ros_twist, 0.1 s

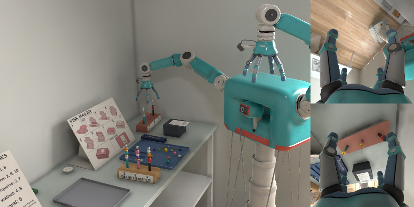R 224 -800 1017, 0 0 -100, -85 53 1, 126, tips 0 -73 123, 73 0 123, 0 72 123, -73 0 123. L 401 290 1399, 1 0 -100, 25 -97 1, 126, tips 0 73 123, 73 0 123, 0 -73 123, -73 0 123. Base. Camera 1399 1105 1713, -52 -80 -31, -83 55 -4

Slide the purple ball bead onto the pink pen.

right_twist: {linear: {x: 0.050, y: 0.090, z: -0.001}, angular: {x: 0.00, y: 0.00, z: 0.13}}
right_gripper: {position: 0.115}
right_thumb: {thumb_x: 0.000, thumb_y: 0.060, thumb_z: 0.000}
right_index: {index_x: -0.059, index_y: 0.000, index_z: -0.001}
right_middle: {middle_x: 0.000, middle_y: -0.062, middle_z: 0.001}
right_ring: {ring_x: 0.058, ring_y: 0.000, ring_z: -0.001}
left_twist: {linear: {x: 0.000, y: 0.000, z: 0.000}, angular: {x: 0.00, y: 0.00, z: 0.00}}
left_gripper: {position: 0.126}
left_thumb: {thumb_x: 0.000, thumb_y: 0.000, thumb_z: 0.000}
left_index: {index_x: 0.000, index_y: 0.000, index_z: 0.000}
left_middle: {middle_x: 0.000, middle_y: 0.000, middle_z: 0.000}
left_ring: {ring_x: 0.000, ring_y: 0.000, ring_z: 0.000}
cmd_vel: {linear: {x: 0.000, y: 0.000}, angular: {z: 0.00}}
